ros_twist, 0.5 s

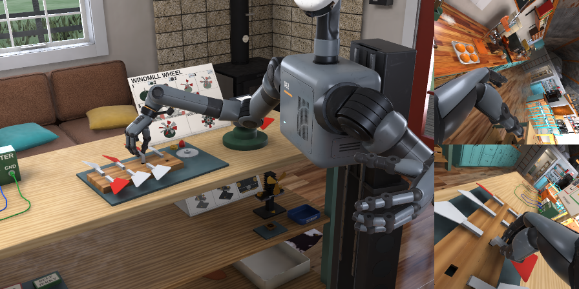R 518 -531 72, 0 0 -100, 92 39 0, 6, tips 17 34 123, 25 58 124, 6 56 125, -13 40 61. L 236 530 408, 89 -45 -1, -42 -84 34, 96, tips 17 13 122, 29 -106 124, 6 -107 125, -18 -107 121. Base. Camera 623 1163 772, -21 -90 -38, -97 24 -3

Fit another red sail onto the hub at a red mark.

right_twist: {linear: {x: -0.126, y: -0.053, z: 0.083}, angular: {x: -0.31, y: -0.32, z: 0.00}}
right_gripper: {position: 0.000}
right_thumb: {thumb_x: 0.000, thumb_y: 0.000, thumb_z: 0.000}
right_index: {index_x: 0.000, index_y: 0.000, index_z: 0.000}
right_middle: {middle_x: 0.000, middle_y: -0.001, middle_z: -0.002}
right_ring: {ring_x: 0.000, ring_y: 0.002, ring_z: -0.006}
left_twist: {linear: {x: 0.000, y: 0.000, z: 0.000}, angular: {x: 0.00, y: 0.00, z: 0.00}}
left_gripper: {position: 0.096}
left_thumb: {thumb_x: 0.000, thumb_y: 0.000, thumb_z: 0.000}
left_index: {index_x: 0.000, index_y: 0.000, index_z: 0.000}
left_middle: {middle_x: 0.000, middle_y: 0.000, middle_z: 0.000}
left_ring: {ring_x: 0.000, ring_y: 0.000, ring_z: 0.000}
cmd_vel: {linear: {x: 0.000, y: 0.000}, angular: {z: 0.000}}
